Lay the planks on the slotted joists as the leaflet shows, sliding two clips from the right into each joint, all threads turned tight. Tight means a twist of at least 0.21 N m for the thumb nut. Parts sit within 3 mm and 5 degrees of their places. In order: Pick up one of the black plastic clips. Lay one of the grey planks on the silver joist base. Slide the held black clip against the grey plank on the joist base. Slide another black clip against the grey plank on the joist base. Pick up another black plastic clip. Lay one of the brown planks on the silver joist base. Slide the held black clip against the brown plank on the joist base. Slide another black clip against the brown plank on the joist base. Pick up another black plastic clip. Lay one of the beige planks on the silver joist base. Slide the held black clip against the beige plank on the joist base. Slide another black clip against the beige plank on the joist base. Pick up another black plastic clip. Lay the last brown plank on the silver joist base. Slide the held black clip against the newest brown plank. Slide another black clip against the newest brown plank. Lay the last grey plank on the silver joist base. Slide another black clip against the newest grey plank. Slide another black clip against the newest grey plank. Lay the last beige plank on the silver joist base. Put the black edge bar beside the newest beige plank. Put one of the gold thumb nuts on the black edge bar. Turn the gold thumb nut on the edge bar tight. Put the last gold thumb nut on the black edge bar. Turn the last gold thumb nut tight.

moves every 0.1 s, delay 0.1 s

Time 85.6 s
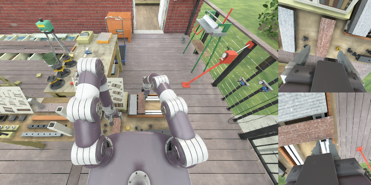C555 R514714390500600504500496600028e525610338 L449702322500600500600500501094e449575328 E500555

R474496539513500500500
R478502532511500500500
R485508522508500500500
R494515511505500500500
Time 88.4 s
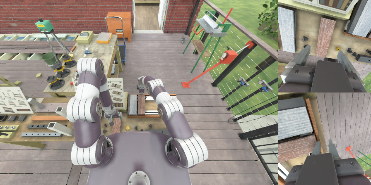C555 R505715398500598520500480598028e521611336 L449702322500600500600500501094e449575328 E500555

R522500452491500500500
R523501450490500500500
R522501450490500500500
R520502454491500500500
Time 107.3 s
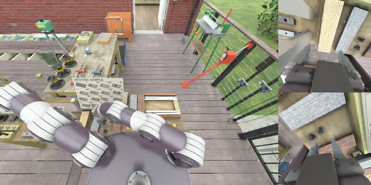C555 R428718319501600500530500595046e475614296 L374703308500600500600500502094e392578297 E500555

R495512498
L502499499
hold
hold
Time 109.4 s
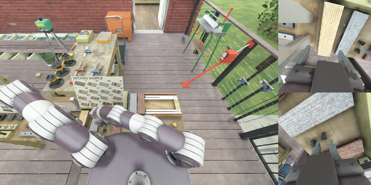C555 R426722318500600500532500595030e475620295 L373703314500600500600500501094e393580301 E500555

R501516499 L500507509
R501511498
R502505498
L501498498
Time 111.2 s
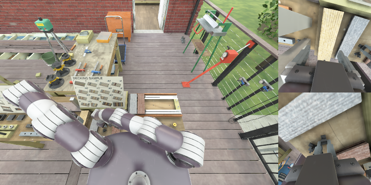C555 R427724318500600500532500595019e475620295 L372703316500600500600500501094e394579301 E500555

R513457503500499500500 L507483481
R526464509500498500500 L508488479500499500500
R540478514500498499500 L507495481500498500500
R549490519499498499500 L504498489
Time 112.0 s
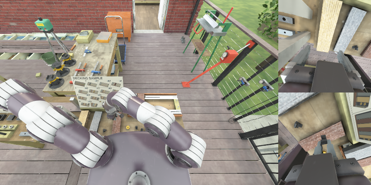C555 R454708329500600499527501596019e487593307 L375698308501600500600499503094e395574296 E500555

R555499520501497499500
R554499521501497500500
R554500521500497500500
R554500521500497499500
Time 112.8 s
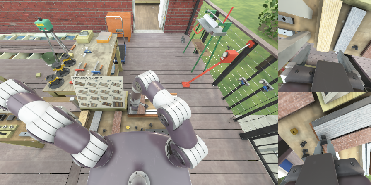C555 R497708346500600499519501598019e513586324 L375698308501600500600499503094e394574296 E500555

R554500520500497499500
R554500521501497499500
R555499521501497499500
R555499521501497499500
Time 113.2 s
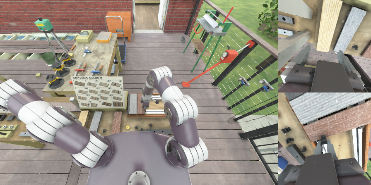C555 R518708355500600499515501599019e528587330 L375698308501600500600499503094e394574295 E500555

R555499520500497499500
R555500520500497499500
R555500520501497499500
R554499521501497499500
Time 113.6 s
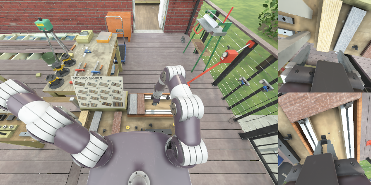C555 R540708363500600499511501599019e544589333 L375698308500600500600500503094e394574295 E500555

R554499521501497499500
R555499521500497499500
R555499521500497499500
R555499520501497499500
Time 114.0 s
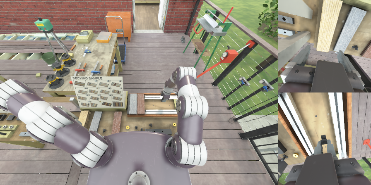C555 R561708372500600499506501600019e558593334 L374698308500600500600500503094e394574295 E500555

R555500520501497500500
R554500520501497500500
R553500520500498499500
R549500518500498499500
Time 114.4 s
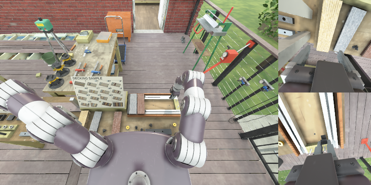C555 R583708380499600499502501600019e570602335 L374698308500600500600500503094e394574295 E500555

R542503515501498499500
R527511510501498499500
R513519504
R505519501
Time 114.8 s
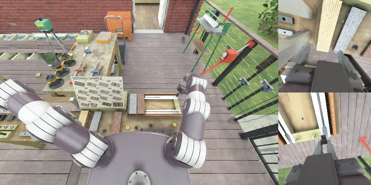C555 R596712386500600499500501600019e575614334 L374698307500600500600500503094e393574295 E500555

R502513500
R501506500
hold
hold
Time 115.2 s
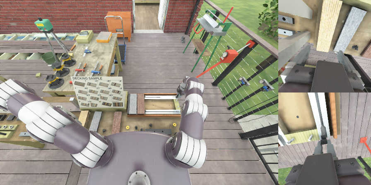C555 R597717386500600499500501600019e576619334 L374698307500600500600500503094e393574295 E500555

hold
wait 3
R498501499 L500510504500500500490
R496503499 L499522509
R495505500 L499535514500501500500
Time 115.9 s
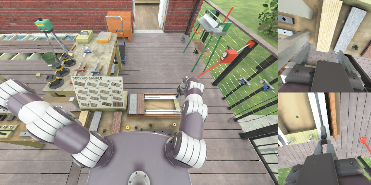C555 R597717386500600500500500600019e575619335 L374700309501600500600499503084e392578298 E500555

R495505500 L499541517
R495503500 L500539514
R495502500 L500532508
R495504500 L500525502
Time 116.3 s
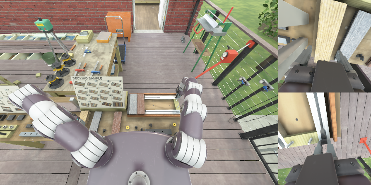C555 R595719387500600499500501600019e574620335 L374716315501600499600499502084e389593304 E500555

R496504500 L500520500
R498503499 L500512499
R499504498
R499503498
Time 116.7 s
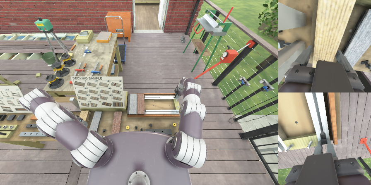C555 R593721387500600499500501600019e573622335 L374724315501600500600499503084e388599304 E500555

hold
hold
L501499500500500501460
L501499500500500501460
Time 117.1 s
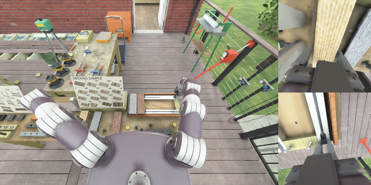C555 R593721387500600500500500600019e573622335 L374724315500600500600500503084e388599305 E500555

L500499500500500500460
L500499500500500500490
L500499499500500500490
L500499499500500500490
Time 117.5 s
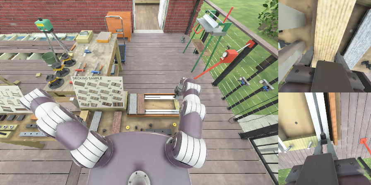C555 R593721387500600500500500600019e573622335 L374724315500600500600500503068e388599305 E500555

hold
hold
hold
hold
L501487500
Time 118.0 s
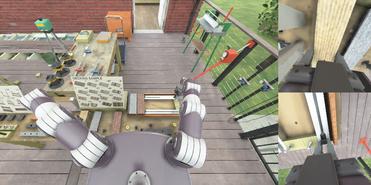C555 R593721387500600500500500600019e573622335 L374724315500600500600500502068e388599305 E500555

L502475500
L507465500
L517463499
L533473500
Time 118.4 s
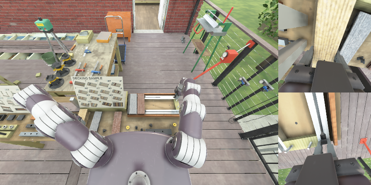C555 R593721387500600500500500600019e574622335 L377712315500600500600500503068e392587304 E500555

L547487501500501500500
L555496501
L557498501
L558499500
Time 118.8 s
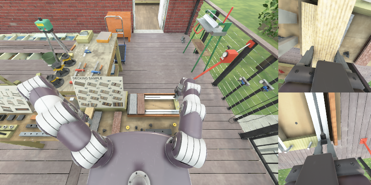C555 R593721387500600500500500600019e573622335 L397709316500600500600500502068e403582310 E500555

L558499500
L558498501500501499500
L558498501
L557499501
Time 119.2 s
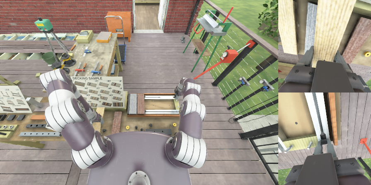C555 R593721387500600500500500600019e573622335 L420709317499600499600501501068e419582320 E500555

L557499501
L558498501501501499500
L558498501
L558499500
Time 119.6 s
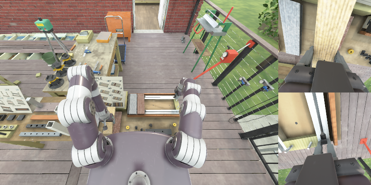C555 R593721387500600499500501600019e573622335 L443709317499600500600501501068e443582327 E500555

L558499501
L557499502
L557498504
L556498508500501499500
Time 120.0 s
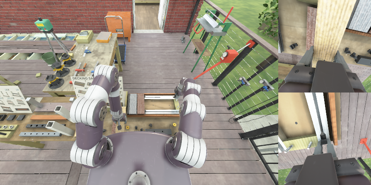C555 R593721387500600500500500600019e573622335 L466709318499600500600501501068e469582325 E500555

L555498514
L553498521
L550498527
L546498532
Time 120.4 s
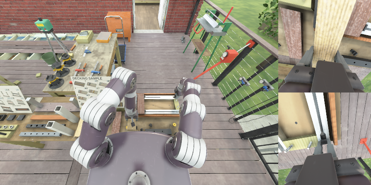C555 R593721387500600500500500600019e573622335 L488709326499600499600501500068e485582320 E500555

L543498536501501499500
L541497540
L540498540
L539498541
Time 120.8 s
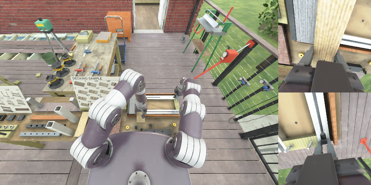C555 R593721387500600500500500600019e573622335 L505709342499600499600501500068e491586321 E500555

L538498540
L536498539
L533500535
L523506524
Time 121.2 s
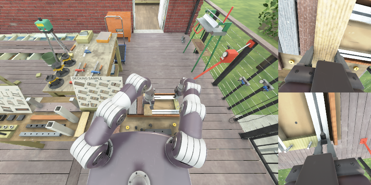C555 R593721387500600499500501600019e573621335 L520710357499600499600501500068e495597323 E500555

L512512513
L504510505
hold
hold
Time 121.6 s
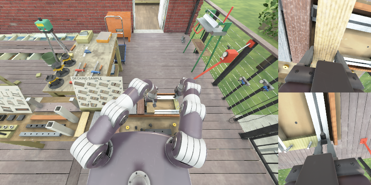C555 R593721387500600499500501600019e573621335 L523714361500600499600500500068e496603324 E500555

hold
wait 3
L498498499
hold
hold
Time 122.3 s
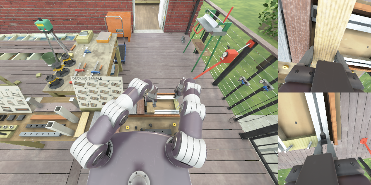C555 R593721387500600500500500600019e573621335 L523714361500600500600500500068e496603324 E500555

L499498500
hold
hold
L499507499
L498515500501499500500
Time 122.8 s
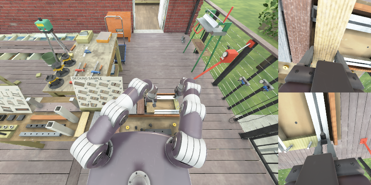C555 R593721387500600500500500600019e573621335 L523714361500600500600500500068e496604324 E500555

L498518500
L499515500501500500510
L499509499500501500507
L499503498500500500500
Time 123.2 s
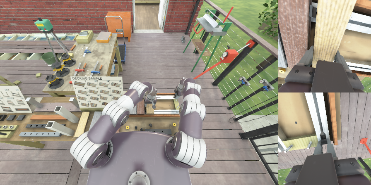C555 R593721387500600500500500600019e573621335 L523721361500600500600500500076e497610325 E500555

hold
L499499499
L499497501500500503500
L499493502500500506500
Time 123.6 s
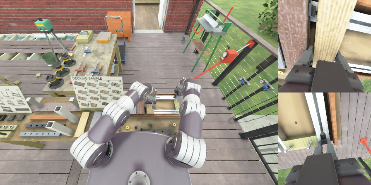C555 R593721387500600500500500600019e573622335 L523721362499600500600501500075e497611325 E500555

L500490503500500510500
L500487505500500512500
L498489504500500511500
L496492502501500508500
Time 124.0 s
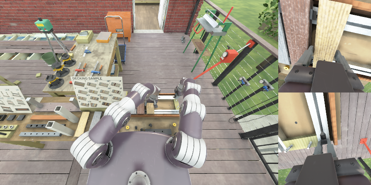C555 R593721387500600500500500600019e572621335 L523717363485599500599515500075e500613323 E500555

L493496500
L491498500500500501500
L489499499
L490500499
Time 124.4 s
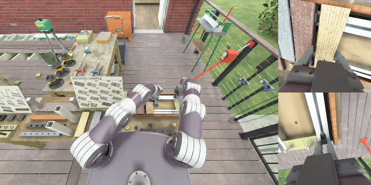C555 R593721387500600500500500600019e572621335 L520716364480598500598520500075e499612324 E500555

L493500499
L496499499
hold
hold
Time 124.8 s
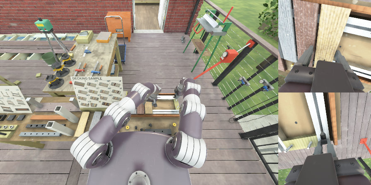C555 R592721387500600500500500600019e572621335 L518716364481598500598519500076e499612324 E500555

R490501498 L501498499500500499500
R480500498 L504495499500500497500
R468500498 L503491499500500492500
R461499498 L500487499500500487500
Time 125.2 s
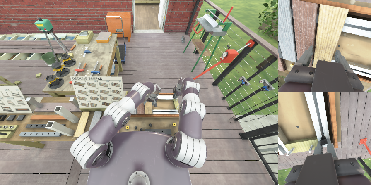C555 R586721387500600500500500600019e568618336 L519715364486599500599514500075e498609324 E500555

R455498498 L499482499500500487500
R453498499 L497479498500500490500
R453498499 L492478494
R453498499 L485479488500500498519
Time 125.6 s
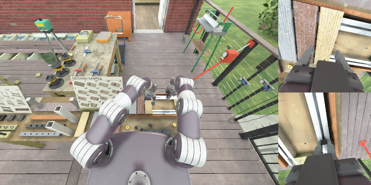C555 R568721386501600499500501600019e558614338 L519707363500600500600500500075e493596324 E500555

R453499498 L473486478
R453498498 L462494470
R452498499 L456499465
R453498499 L455500465500499501500
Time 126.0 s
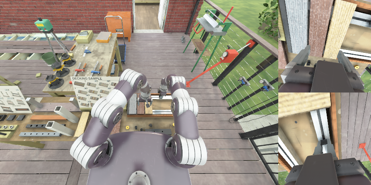C555 R551721386501600499500501600019e549612339 L507704354501600501600499500094e489587323 E500555

R459499499 L454500465
R467499499 L454500464
R477499499 L455500464
R484499499 L455500465
